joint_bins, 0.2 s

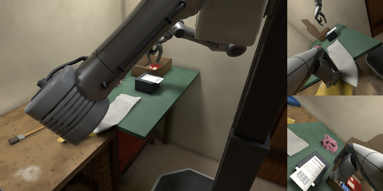R joints -10 35 -22 135 12 -76 28, 434 -282 973, -1 0 -100, 99 16 -1, 17, tips 15 28 134, 17 74 136, 7 47 80, -11 43 71. L joints 19 52 -49 107 80 -48 -52, 467 211 859, 0 -8 -100, -8 99 -8, 0, tips 17 -38 134, 18 -53 135, 7 -48 68, -11 -46 60. Torso joints 914. Base. Camera -27 700 1350, 41 -77 -50, -88 -48 3

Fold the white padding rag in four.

128 128 128 128 128 128 128 41 128 128 128 128 128 128 128 128 128 128 128 128 131 128 125 136 112 123 147 0 128 128 128 128 128 128 128 128 128 128 128 128 128 128 128 128
